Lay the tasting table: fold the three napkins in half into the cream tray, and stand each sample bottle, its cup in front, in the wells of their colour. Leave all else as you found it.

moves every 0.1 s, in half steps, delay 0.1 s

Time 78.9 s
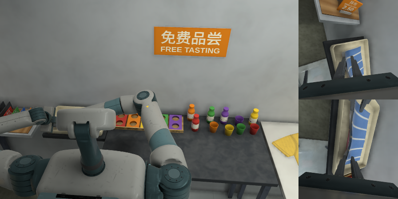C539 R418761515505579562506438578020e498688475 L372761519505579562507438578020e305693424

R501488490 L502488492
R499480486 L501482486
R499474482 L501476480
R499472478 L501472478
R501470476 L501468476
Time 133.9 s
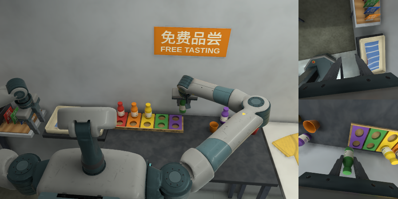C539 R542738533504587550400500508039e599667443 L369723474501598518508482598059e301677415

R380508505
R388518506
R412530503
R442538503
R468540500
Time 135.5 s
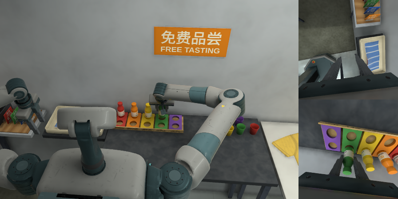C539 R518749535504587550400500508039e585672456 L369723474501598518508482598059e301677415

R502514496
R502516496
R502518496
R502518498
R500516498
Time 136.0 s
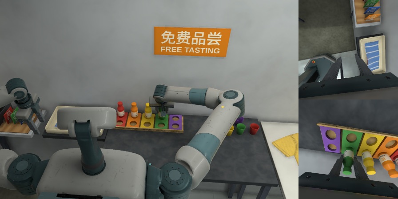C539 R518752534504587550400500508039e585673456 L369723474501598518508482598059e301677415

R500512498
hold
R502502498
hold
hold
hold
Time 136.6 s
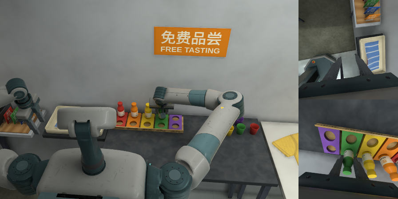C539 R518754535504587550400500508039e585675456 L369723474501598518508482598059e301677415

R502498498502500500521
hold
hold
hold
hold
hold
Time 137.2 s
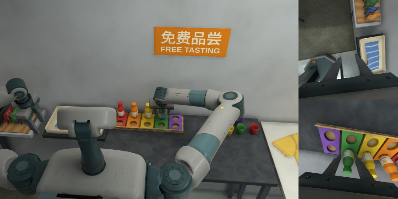C539 R518754535504586550400500508060e585675456 L369723474501598518508482598059e301677415

R500492494
R499484488
R499466480e502476496
R498450472
R498438464
R500434460
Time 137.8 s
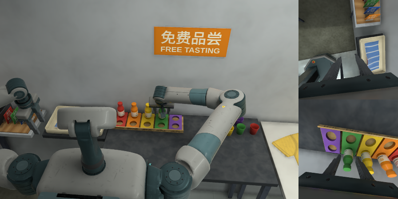C539 R518750532504586550400500508060e586672455 L369723474501598518508482598059e301677415

R500432460
R504434460
R514436459
R530438460498502500500
R560450467498504500500
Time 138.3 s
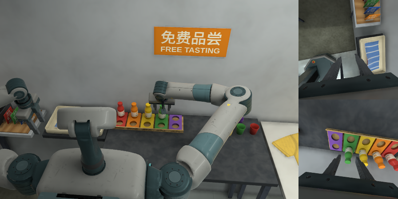C539 R518737525504586551400500508060e589665452 L369723474502598518508482598059e301677415

R589464471498506500500
R613480478500508500500e568500430
R625490483500508500500e570504424
R629496487500508500500
R632498489500508500500
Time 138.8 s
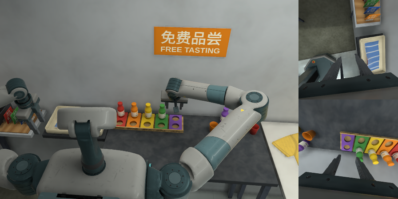C539 R538732520506586550401500512060e603663437 L369723474502598518508482598059e301677415

R630498489500508500500
R632498489500508500500
R632498489500508500500
R632498489500508500500e546516425
R630500489500508498500e540512430
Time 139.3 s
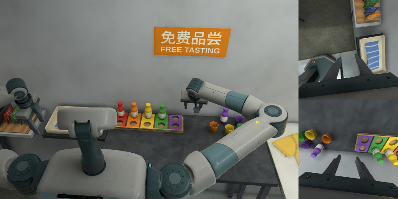C539 R563732519508587549402499517060e614667422 L369723474502598518508482598059e301677415

R630498489500508498500
R630498489500508498500
R630500489500508500500
R630502489500508500500
R626508493500508500500
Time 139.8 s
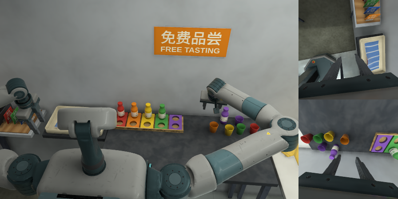C539 R587732517511587549402500522060e621670409 L369723474501598518508482598059e301677415

R608520502
R587534511502506498500
R559544519
R537550524e495508516
R522552527500500500500
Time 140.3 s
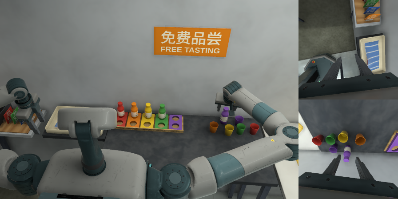C539 R604738519513587548403500525060e622674406 L370723474501598518508482598059e301677415

R514554529500500500500
R512556529
R510554530
R507544526
R505532518
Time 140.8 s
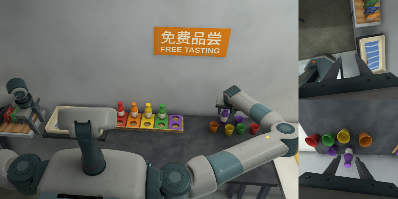C539 R606748525513587548403500525060e621675411 L370723474501598518508482598059e301677415

hold
R500508504
hold
hold
R500498498
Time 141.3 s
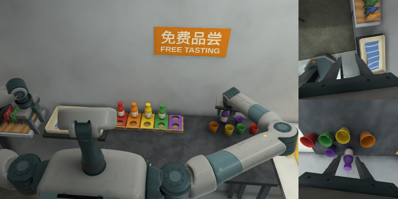C539 R606751527513587548403500525060e620677413 L369723474501598518508482598059e301677415

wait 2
R500502500
R502506502
R502514506
R502520508
R503520510
R502518508
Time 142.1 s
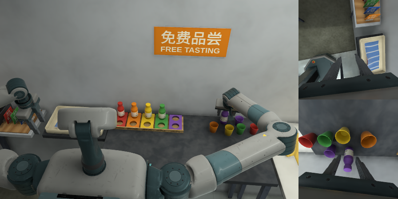C539 R607754528513587548403500525060e619678415 L369723474501598518508482598059e301677415

hold
R500504502
hold
R500498498500500500496
hold
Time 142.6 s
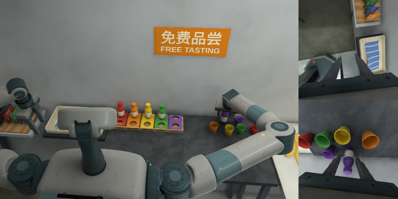C539 R607756529513587548403500525060e619678415 L369723474501598518508482598059e301677415

R500498498
R500498498500500500496
hold
R498498498500500500496
hold
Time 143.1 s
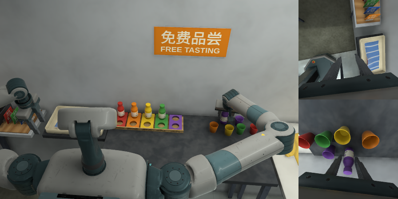C539 R607756529513587548403500525048e619678415 L369723474501598518508482598059e301677415

R500498498500500500496
hold
R500498498502500500496
hold
R500498498500500500496
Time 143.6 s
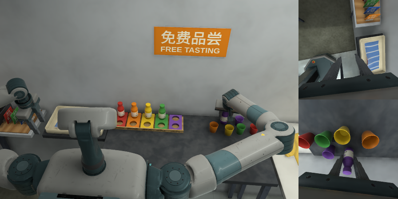C539 R607756529513587548403500525040e619678415 L369723474501598518508482598059e301677415

R500498498500500500500
hold
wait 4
R500492498
R500484498
R500470498
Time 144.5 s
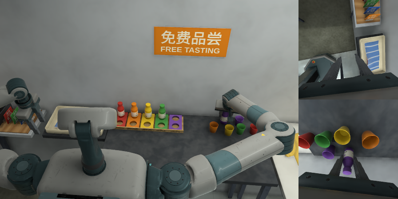C539 R607756529513587548403500525039e619679415 L369723474501598518508482598059e301677415

R498454498
R498440498
R496428498
R490426499
R476428499e494468506
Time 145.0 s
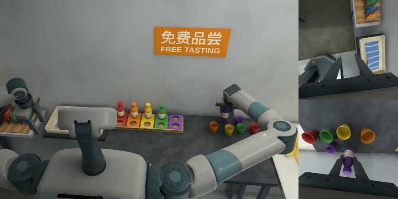C539 R607745529513586549403500525039e619675414 L370723474501598518508482598059e301677415

R448442501500496500500
R418456505500494500500
R394474506500492500500
R382488507500490500500
R378496505500490500500
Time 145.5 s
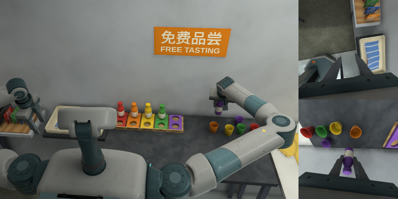C539 R592737530511586549402500522039e617671418 L369723474501598518508482598059e301677415

R376500505500490500500
R376500505500490500500e467484554
R376500505500490500500
R376500505500490500500
R376500505500492500500
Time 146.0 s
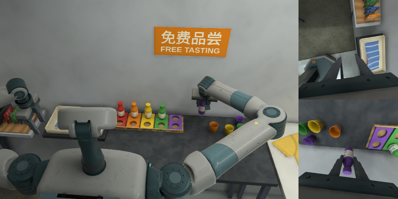C539 R569738531508586550401500516039e611669428 L369723474501598518508482598059e301677415

R376500505500492502500
R378502505500490502500
R380510505500490502500
R388518504500490500500e447500563
R412530503500492500500e455504553
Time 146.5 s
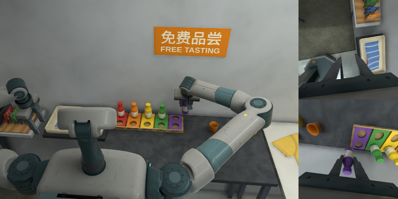C539 R548739532505587550401500511039e604668437 L369723474501598518508482598059e301677415

R440538501
R468542498
R484540499
R496532498
R498522498
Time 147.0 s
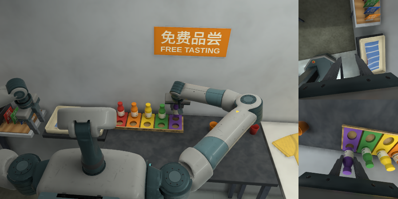C539 R538746533504587550400500508039e598670444 L369723474501598518508482598059e301677415

R500512498
hold
hold
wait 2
R500502498
R500506498
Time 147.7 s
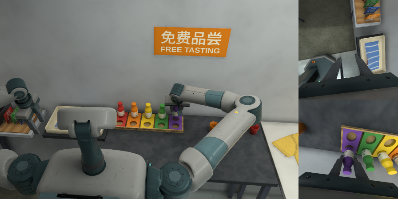C539 R538749533504587550400500508039e598671445 L369723474501598518508482598059e301677415

R500510498
R500512498
R500516498
R500516498
R502518498
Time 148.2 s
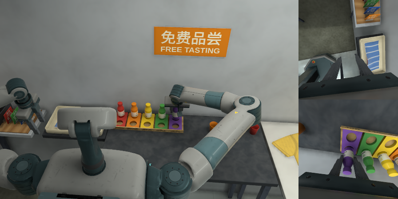C539 R538751533504587550400500508039e598673445 L369723474501598518508482598059e301677415

R502514498
R502510498
hold
hold
R500500498
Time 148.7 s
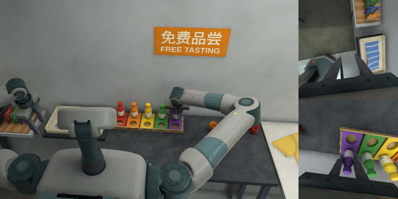C539 R538754533504587550400500508039e598674445 L369723474501598518508482598059e301677415

hold
hold
hold
R502498498500500500521
hold
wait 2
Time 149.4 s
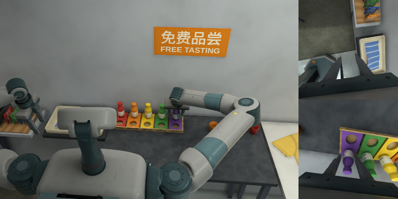C539 R538754533504587550400500508060e598674445 L369723474501598518508482598059e301677415

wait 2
R500492494
R499482488
R499464478
R498450468
R498438462
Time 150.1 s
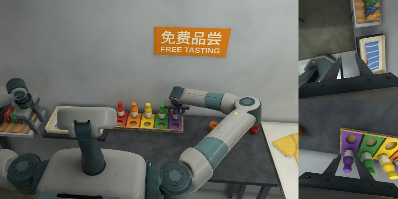C539 R538750531504587550400500508060e599673444 L369723474501598518508482598059e301677415

R498434460
R500432460
R502432458
R517436453500502500500e520464467
R535444448500504500500
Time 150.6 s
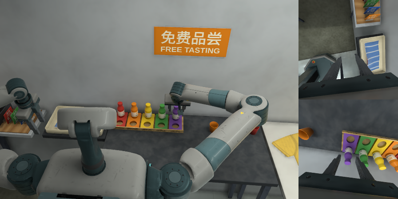C539 R538738523504587550400500508060e602667439 L369723474501598518508482598059e301677415

R565464446500508500500
R593484447500510500500
R613504450500512500500
R621514451500512500500
R624518453500514500500
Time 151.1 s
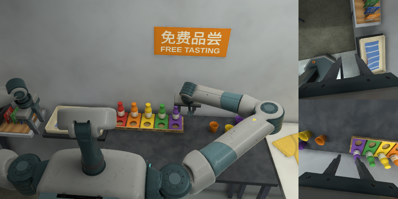C539 R552734515507586550401500513060e610666428 L369723474502598518508482598059e301677415

R624520453500514500500e553526405
R626522453500514500500e547526405
R624524455500512500500e541526408
R614534466500512500500
R599544478500510500500
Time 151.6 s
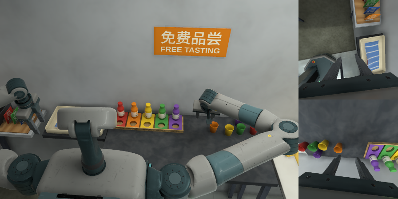C539 R577739506511586549402500522060e622672406 L369723474501598518508482598059e301677415

R574552496
R551558509
R531558520500502498500
R517556525
R509546524
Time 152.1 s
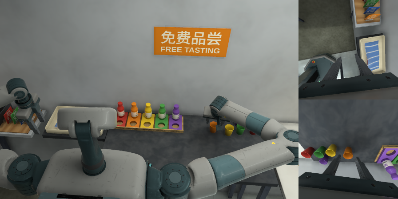C539 R587749507512587548403500525060e624676403 L369723474501598518508482598059e301677415

R507532518
R503518510
hold
hold
hold
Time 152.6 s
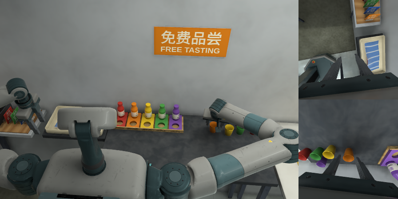C539 R589754510513587549403500525060e623678406 L369723474501598518508482598059e301677415

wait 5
R500502502
R500506504
R502514508
R503520510
R503520510
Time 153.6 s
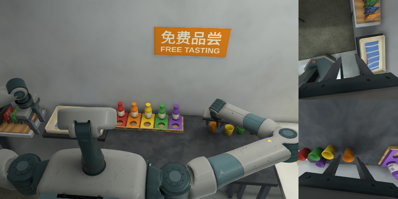C539 R589756511513586549403500525060e623678407 L369723474501598518508482598059e301677415

R502518508
hold
hold
hold
R500498498500500500497
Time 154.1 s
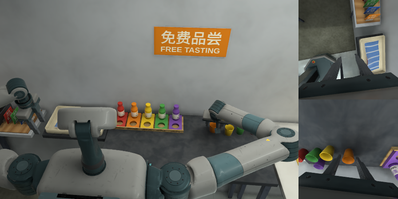C539 R589759512513586549403500525060e622679408 L369723474501598518508482598059e301677415

R500498498500500500496
R500498498500500500497
hold
R500498498500500500497
hold
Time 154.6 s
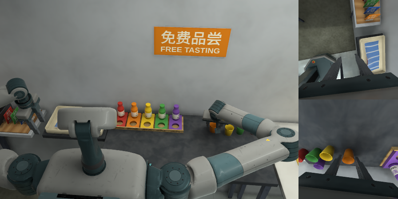C539 R589759512513587548403500525051e622679408 L369723474501598518508482598059e301677415

R500498498500500500497
hold
R500498500500500500497
hold
R500498498500500500497
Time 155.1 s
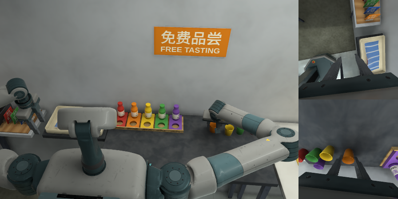C539 R589759513513587548403500525046e622679409 L369723474501598518508482598059e301677415

R500498498
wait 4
R500492498
R500484498
R500470498e498484502
R500456498
R498442498
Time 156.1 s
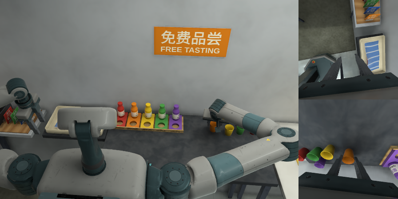C539 R589756512513587548403500525045e622678408 L369723474501598518508482598059e301677415

R494432498
R480428499
R460430500500498500500
R432446500
R406464501500496500500
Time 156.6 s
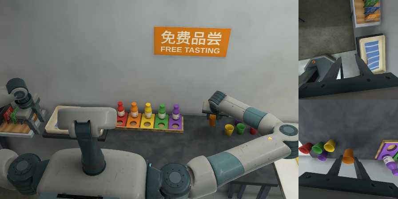C539 R586744513513587549403500525045e622674408 L369723474501598518508482598059e301677415

R388482500500494500500e470478564
R380490503
R376494503500494500500
R374494501500494500500
R374496501500494500500
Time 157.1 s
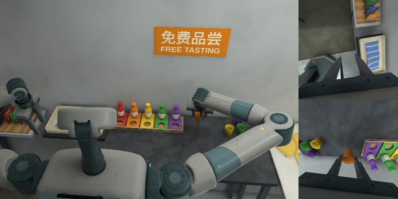C539 R565741513511587549402500522045e617670418 L369723474501598518508482598059e301677415

R374496501500494502500e443482585
R376498503500494502500
R376498505500494502500
R376500507500494500500
R376500507500494500500
